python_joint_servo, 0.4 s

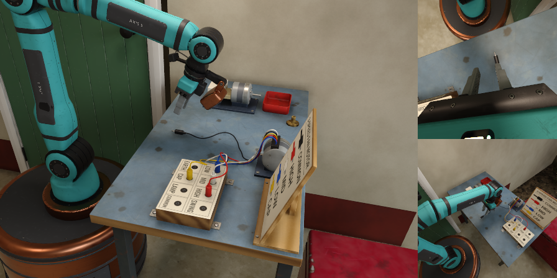R joints -3 -7 113 2 95 5, 497 34 118, -36 1 -93, 4 100 0, 34. Camera 870 -898 650, -24 80 -54, 95 30 2
arm.servo_j([-0.061, -0.115, 1.966, 0.031, 1.659, 0.094])
arm.gripper.move(0.034)

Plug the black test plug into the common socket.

arm.servo_j([-0.113, -0.029, 2.033, 0.050, 1.686, 0.086])
